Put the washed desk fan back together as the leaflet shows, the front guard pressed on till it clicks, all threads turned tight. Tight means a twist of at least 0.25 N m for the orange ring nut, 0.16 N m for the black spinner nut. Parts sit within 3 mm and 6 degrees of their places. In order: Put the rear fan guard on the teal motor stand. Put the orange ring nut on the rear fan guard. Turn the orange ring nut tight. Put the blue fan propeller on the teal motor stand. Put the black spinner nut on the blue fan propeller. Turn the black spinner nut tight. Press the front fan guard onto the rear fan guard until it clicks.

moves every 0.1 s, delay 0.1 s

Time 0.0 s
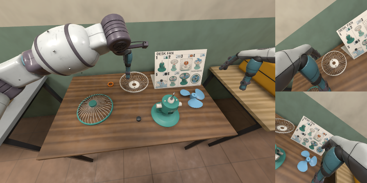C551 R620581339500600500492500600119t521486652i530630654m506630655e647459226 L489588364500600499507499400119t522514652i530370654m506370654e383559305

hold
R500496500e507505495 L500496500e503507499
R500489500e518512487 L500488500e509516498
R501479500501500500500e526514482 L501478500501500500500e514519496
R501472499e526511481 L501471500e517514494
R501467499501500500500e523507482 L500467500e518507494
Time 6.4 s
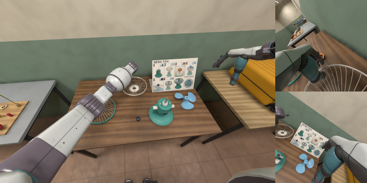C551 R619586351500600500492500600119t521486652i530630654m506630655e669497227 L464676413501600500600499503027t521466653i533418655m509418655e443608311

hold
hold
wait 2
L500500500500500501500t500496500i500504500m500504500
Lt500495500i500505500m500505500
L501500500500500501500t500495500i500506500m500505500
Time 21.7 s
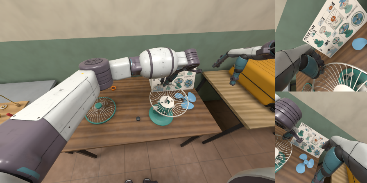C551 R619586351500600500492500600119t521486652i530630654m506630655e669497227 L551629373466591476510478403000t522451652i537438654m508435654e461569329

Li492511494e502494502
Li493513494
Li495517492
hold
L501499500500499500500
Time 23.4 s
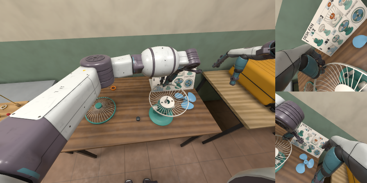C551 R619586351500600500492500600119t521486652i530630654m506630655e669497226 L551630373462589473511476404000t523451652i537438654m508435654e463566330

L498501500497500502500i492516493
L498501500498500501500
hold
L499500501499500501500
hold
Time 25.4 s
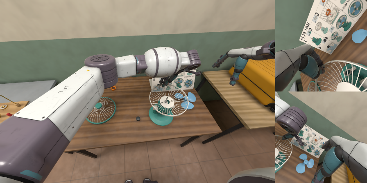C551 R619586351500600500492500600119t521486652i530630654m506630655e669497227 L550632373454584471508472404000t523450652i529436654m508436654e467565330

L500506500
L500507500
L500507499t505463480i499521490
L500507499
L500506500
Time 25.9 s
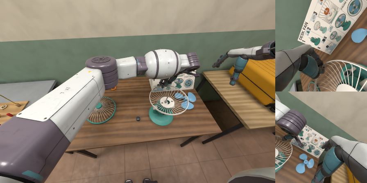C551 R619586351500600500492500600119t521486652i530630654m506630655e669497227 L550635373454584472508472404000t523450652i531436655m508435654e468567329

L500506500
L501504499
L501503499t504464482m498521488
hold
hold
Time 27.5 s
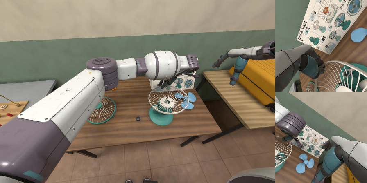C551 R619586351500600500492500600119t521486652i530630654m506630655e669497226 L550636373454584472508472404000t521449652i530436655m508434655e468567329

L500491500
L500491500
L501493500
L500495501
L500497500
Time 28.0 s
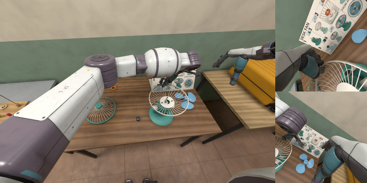C551 R619586351500600500492500600119t521486652i530630654m506630655e669497227 L550631373454584472508472404000t522449652i533437654m508435654e467565330

hold
hold
L501500501
hold
hold
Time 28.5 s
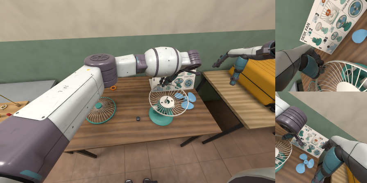C551 R619586351500600500492500600119t521486652i530630654m506630655e669497226 L550631373454584472508472404000t522449652i533437654m508435654e467565330

Lt502464482i496518491m498521488
L500500500
hold
Li501521490m498520488
hold
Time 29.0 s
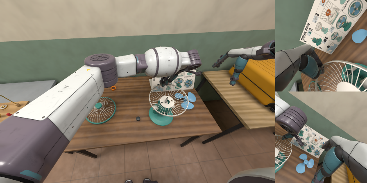C551 R619586351500600500492500600119t521486652i530630654m506630655e669497226 L550631373454584472508472404000t522450652i528436654m509435654e467565330

hold
L500500500500500499500i496516493
L499499500499501499500
L498499500499503498500
L498498500499504498500t502464482i500521490
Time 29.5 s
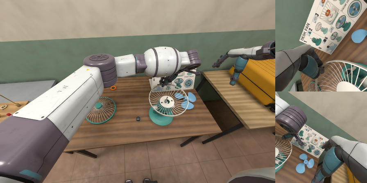C551 R619586351500600500492500600119t521486652i530630654m506630655e669497226 L550631373454584472507472404000t521450652i527436655m508435654e467565330

L498498499498504498500
L498498499498504497500
L497498499498504497500i496515493m499521488
L497498499498505497500i495512494
L498498499499504498500
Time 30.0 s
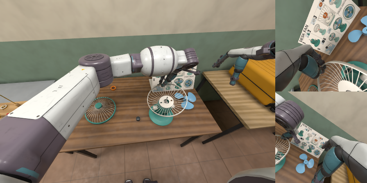C551 R619586351500600500492500600119t521486652i530630654m506630655e669497226 L548630372456586473497469405000t523450652i536440653m508435654e461565330

L498498499499503498500
L499499499499502498500t501465482i495515493
hold
L500500500
hold
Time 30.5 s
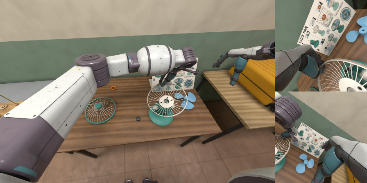C551 R619586351500600500492500600119t521486652i530630654m506630655e669497226 L548629372457586474493468406000t522449652i534438654m508435654e459565330

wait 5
L500500499500501500500
L499501499500502500500
L498502499500503500500
L497502498500504500500
L497502498500504500500t500466482m499521487
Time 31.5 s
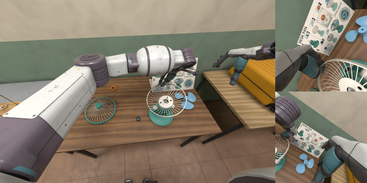C551 R619586351500600500492500600119t521486652i530630654m506630655e669497226 L547630372456586475490468406000t522449652i534438654m508435654e458565331

L497502498499504500500
L497502499499504500500
L498502498
L499501499500502500500
L499501499500502500500
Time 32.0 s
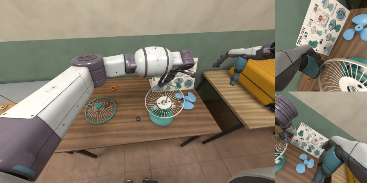C551 R619586351500600500492500600119t521486652i530630654m506630655e669497226 L546631371454586478484468407000t522449652i534438654m508435654e455565331

hold
hold
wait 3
L500500500499500500500
L501501501499499500500
L501502502498498500500e504498500
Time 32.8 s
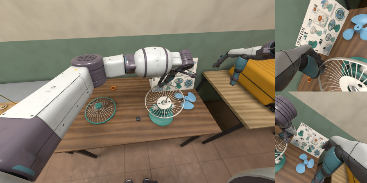C551 R619586351500600500492500600119t521486652i530630654m506630655e669497227 L546631371454586478484467407000t522449652i534438654m508435654e455565331

L502503502498497500500
L502502502498497500500
L502504501498497500500
L501503502498497501500
L502502501498497501500t499466483
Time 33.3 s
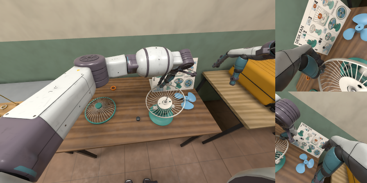C551 R619586351500600500492500600119t521486652i530630654m506630655e669497227 L547633372455585472489464407000t522449652i534438654m508435654e458566330

L502501501
L502502500
L502504500
L503504500
L503505501501501500500
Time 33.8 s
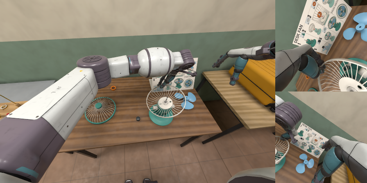C551 R619586351500600500492500600119t521486652i530630654m506630655e669497227 L548634372455584471490463408000t522449652i534438654m508435654e460567330

L503505500
L503506500
L504506500501501499500
L504506499
L503504499
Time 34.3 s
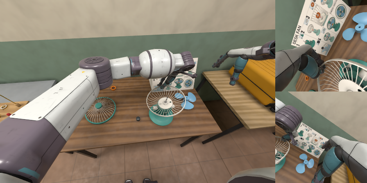C551 R619586351500600500492500600119t521486652i530630654m506630655e669497227 L549637373454585473488464407000t521449652i534438654m508435654e461568330

L502504498
L502503498
L501502498500500500500
hold
Lt499467483i495516492m498523486
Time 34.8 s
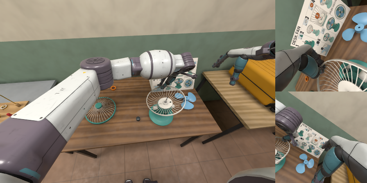C551 R619586351500600500492500600119t521486652i530630654m506630655e669497226 L550637373454585473488464407000t521449652i534438654m508434654e462568329

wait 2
Lt498472487i496513494m498519489
Lt497478491i497510496m498516491
Lt496485494i499507497m499513493
Lt496490496i500506498m500511494
Lt497492497i500504499m501510495
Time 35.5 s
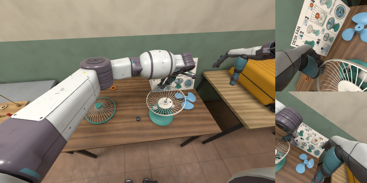C551 R619586351500600500492500600119t521486652i530630654m506630655e669497226 L550637373454585473488464407000t520449652i533437654m508434654e462568329

Lt497493498m500509496
Lt498494498i499503499m500508496
Lt499494498m499507497
Lt499494498i499503499
Lt499495498
hold
Lt500495499
Li499503499m500506497
L500499500
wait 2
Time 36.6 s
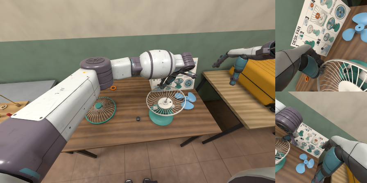C551 R619586351500600500492500600119t521486652i530630654m506630655e669497226 L550637373454585473488464407000t520452653i534436655m510434654e462568329

L500501499
hold
hold
L500499500t501494498
hold
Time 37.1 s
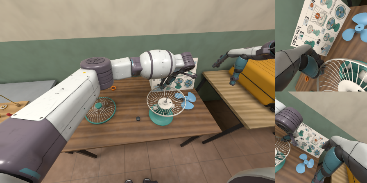C551 R619586351500600500492500600119t521486652i530630654m506630655e669497226 L550637373454585473488464407000t520452653i534436655m510435654e462568329

hold
hold
hold
Lt500495499i499503499m499503499
Lt500499500i500501500m500501500
Lt500501500i500499500m500499500
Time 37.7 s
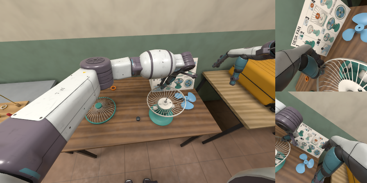C551 R619586351500600500492500600119t521486652i530630654m506630655e669497227 L550637373454585473488464407000t521453653i534435655m509435654e462568329

hold
Lt500500499i499500499
Lt500501500m500498500
Lt500503500i500497500m500496500
Lt500507500i501489500m500492500
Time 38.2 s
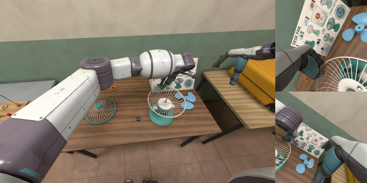C551 R619586351500600500492500600119t521486652i530630654m506630655e669497227 L550637373454585473488464407001t521455653i534433655m509434654e462568330

Lt501510500i500485500m500489501
Lt501509500i499488499m500490501
Lt500504500i499495499
hold
Lt500499500i500501500
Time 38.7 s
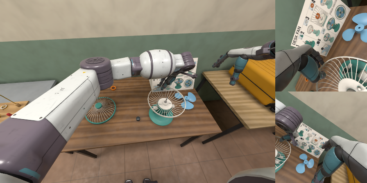C551 R619586351500600500492500600119t521486652i530630654m506630655e669497227 L550637373454585473488464407025t521465653i533419654m509421655e462568330

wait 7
L500493499t500502500i500498500m500497500
L500485498t500506500i500494500m500494500
L500476498t500509500i500491500m500491500
L497474499501500500500t500511500i500490500m500490500
L490478503501499499500t500511500i500489500m500489500
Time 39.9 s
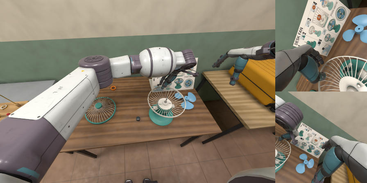C551 R619586351500600500492500600119t521486652i530630654m506630655e669497226 L550632372454585473488465407035t521470653i533414654m509414655e461566330

L482487507501499499500t500511500i500489500m500489500
L472497511502498498500t500509500i500491500m500491500e472496502
L464504513503497498500
L453512516504496497500
L446517518505495496500
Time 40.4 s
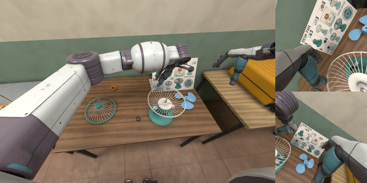C551 R619586351500600500492500600119t521486652i530630654m506630655e669497226 L538627377458587476490469405066t521485653i533399654m509399655e445564331

L441521520506494494500e441511491
L440522520507494494500e441510488
L440524521507494494500e443511485
L441525520507493493500e446514482
L441526520507492493500e448514479
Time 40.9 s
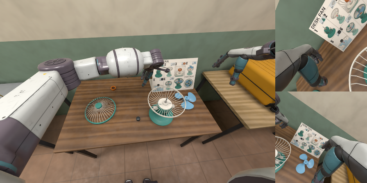C551 R619586351500600500492500600119t521486652i530630654m506630655e669497226 L512637386467593482497479402066t521485653i533398654m509398655e422568326

L440525520507492493500e450513477
L440526520507493493500e453513475
L440526520507493492500e456514474
L441526520507493492500e460513474
L441527520506492493500e464512474
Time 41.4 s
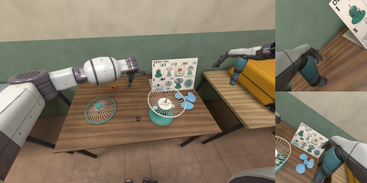C551 R619586352500600500492500600119t521486652i530630654m506630655e669497226 L483650397481598489507490401067t521485653i533398654m509398655e398575315

L442528519506493493500e468512475
L443528519506493493500e471512476
L445529518505494493500e476511478
L450528517504495494500e482510481
L459525514503496496500e489509486
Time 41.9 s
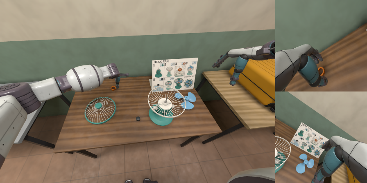C551 R619586351500600500492500600119t521486652i530630654m506630655e669497226 L453665407495600497520498402067t521485653i533398654m509398655e381581301

L470524510503497497500e494510490
L481520506502498498500
L489514504
L496507502
hold
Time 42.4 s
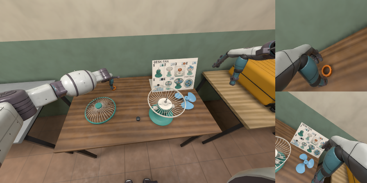C551 R619586351500600500492500600119t521486652i530630654m506630655e669497227 L441674412500600499523500403067t521485653i533398654m509398655e380585299

L501500500
hold
hold
hold
L500503501
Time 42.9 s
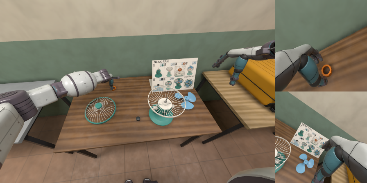C551 R619586351500600500492500600119t521486652i530630654m506630655e669497227 L441675412499600500523500403067t521485653i533398654m509398655e380585298

L501507501
L503511501500500499500
L504512501
L504512501
L503512501
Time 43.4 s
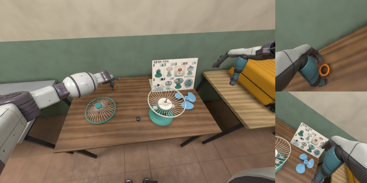C551 R619586351500600500492500600119t521486652i530630654m506630655e669497227 L442680412500600500523500403067t521485653i533398654m509398655e382588299

L502513501
L500513500
L499511500
L500508500e502501501
hold
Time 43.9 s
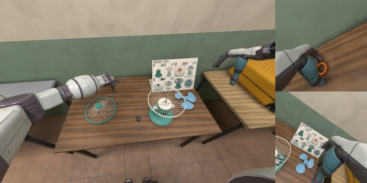C551 R619586351500600500492500600119t521486652i530630654m506630655e669497227 L442685413500600500523500403067t521485653i533398654m509398655e384591299

L500503499
hold
Lt501501500
hold
Lm499500500
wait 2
L500500500t501496500i500504500m500503500
L500498500t501493500i500507500m500507500
Lt500490500i500510500m500510500
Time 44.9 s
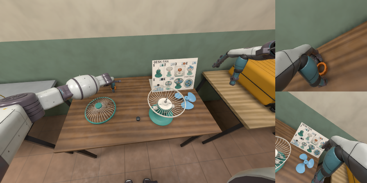C551 R619586351500600500492500600119t521486652i530630654m506630655e669497227 L442685413500600500523500403066t521485653i533399654m509399654e384590299

L500498500t500489500i500510500m500511500
Lt500490500i500510500m500510500
Lt500499500i500501500m500501500
Lt501492498i500502499m500502498
Lt501485497i499504499m500505498
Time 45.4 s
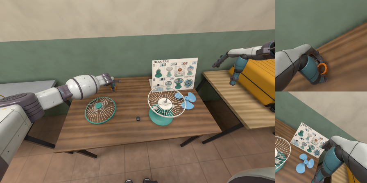C551 R619586351500600500492500600119t521486652i530630654m506630655e669497227 L443684412500600500523500403045t521476653i534410655m509410655e384590299

Lt501485497i499506499m500506498
Lt501484497i499510499m500509498
Lm500510498
L500498500
L500491500i499509498
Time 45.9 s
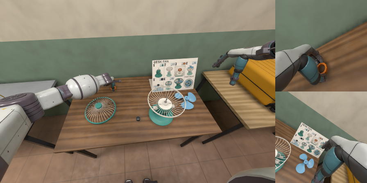C551 R619586351500600500492500600119t521486652i530630654m506630655e669497227 L443685412500600500523500403043t522473653i534411655m509410654e384590299

L500483500
L503477498
L508475495500499500500
L517473490e494489501
L524472485e496489502
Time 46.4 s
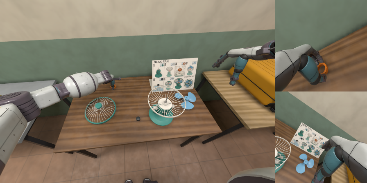C551 R619586351500600500492500600119t521486652i530630654m506630655e669497227 L444676412500600500524500403042t522474653i534411655m509411654e381587299

L533469479e498490503
L541466474500499500500e501492505
L546465470e505494508
L548466469499498500500e509495510
L548467469e513496512
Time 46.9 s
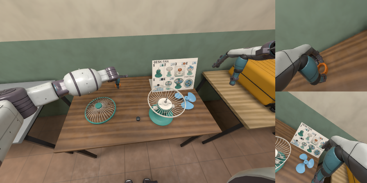C551 R619586351500600500492500600119t521486652i530630654m506630655e669497227 L460661401500600501525501403042t522474653i534411655m509411654e380583300

L549468470499498500500e516496514
L550470469e520497516
L550469469499499500500e523497518
L550469468499499501500e526497519
L550470468499498501500e530497520
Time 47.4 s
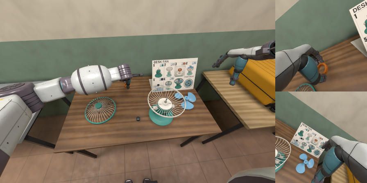C551 R619586351500600500492500600119t521486652i530630654m506630655e669497227 L484644385501600501528501404042t522474653i534411655m509411654e388581307

L550470468e534497521
L550470468498498500500e537497521
L550470468e540498521
L551470468499499500500e544497520
L551472467499499501500e547495520
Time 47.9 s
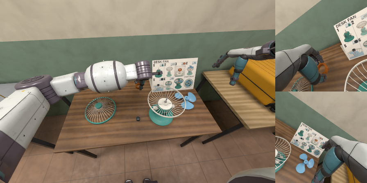C551 R619586351500600500492500600119t521486652i530630654m506630655e669497227 L508629369501600501531501405042t522474653i534411655m509411654e404580316

L552472467499499500500e548476525
L552474467499499500500e549451530
L550476469500498500500e550434529
L545482471e549438522
L540488475e545449515
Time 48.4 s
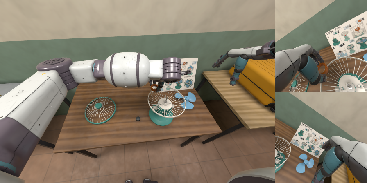C551 R619586351500600500492500600119t521486652i530630654m506630655e669497227 L535615352501600501534501406042t522474653i534411655m509411654e432558330

L532496479e538463510
L525501484499500500500e531473506
L518509488e524489502
L514514491499499500500e518503500
L509517494e511510500
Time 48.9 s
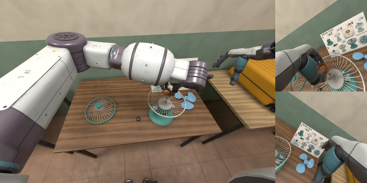C551 R619586351500600500492500600119t521486652i530630654m506630655e669497227 L548614343500600501534501406042t522474653i534411655m509411654e445547333

L504515497
L501508500
L500502500
hold
hold
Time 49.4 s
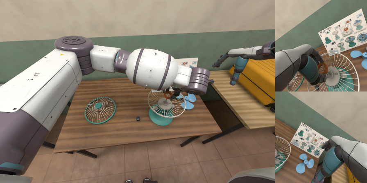C551 R619586351500600500492500600119t521486652i530630654m506630655e669497226 L551620342500600500535500406042t522474653i534411655m509411654e448550333

hold
hold
hold
L500505500
L501512500
L501519500
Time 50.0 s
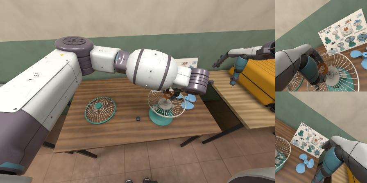C551 R619586351500600500492500600119t521486652i530630654m506630655e669497226 L551621342500600500535500406042t522474653i534411655m509411654e448550333

L501524501
L500528501e502512498
L500529500e503512498
L500526500
L500523499
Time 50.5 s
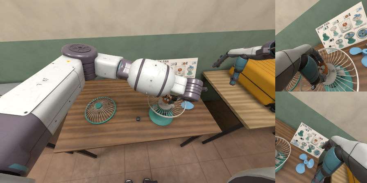C551 R619586351500600500492500600119t521486652i530630654m506630655e669497226 L551634342500600500535500406042t522474653i534411655m509411654e449556332

L500516501
L500511500
L500508500
L500506500
L500504500
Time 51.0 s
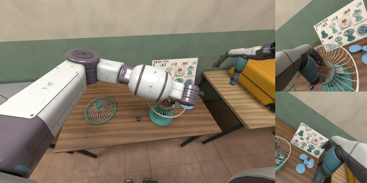C551 R619586351500600500492500600119t521486652i530630654m506630655e669497227 L551641342500600500535500406042t521474653i534411654m509411654e450562331

hold
hold
hold
Le497514497
Le494529493
Le492540490
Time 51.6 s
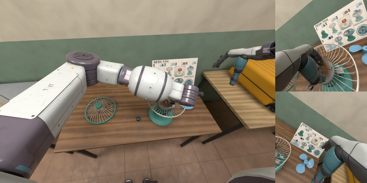C551 R619586352500600500492500600119t521486652i530630654m506630655e669497227 L551641342500600500535500406042t521474653i534411654m509411654e449563331

Le493542488
Le495542487
Le496540485
Le498539484
Le499538483
